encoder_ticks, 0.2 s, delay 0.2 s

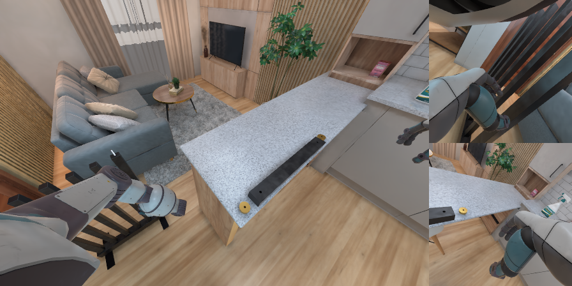R joints 97 71 -68 88 73 -59 18, 801 -549 995, -1 0 -100, 100 0 -1, 75, tips 22 10 153, 30 105 155, 6 106 155. L joints 65 37 -114 63 -142 100 69, 417 577 460, 39 85 -35, 91 -42 -1, 54, tips 22 -21 153, 30 -95 154, 6 -96 154. Torso joints 443. Base. Head 20 46. Camera 210 27 1400, 65 24 -72, 34 -94 0
3153,2855,1280,3048,2875,1382,2254,75,22,10,153,30,105,155,6,106,155,2790,2467,752,2769,438,3182,2829,54,22,-21,153,30,-95,154,6,-96,154,443,0,0,2048,2276,2571

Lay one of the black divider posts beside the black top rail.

3075,2842,1407,3052,2847,1343,2240,74,21,11,153,30,105,155,6,105,155,2793,2479,771,2786,415,3196,2826,54,22,-21,153,30,-95,154,6,-95,155,437,0,0,2048,2276,2572
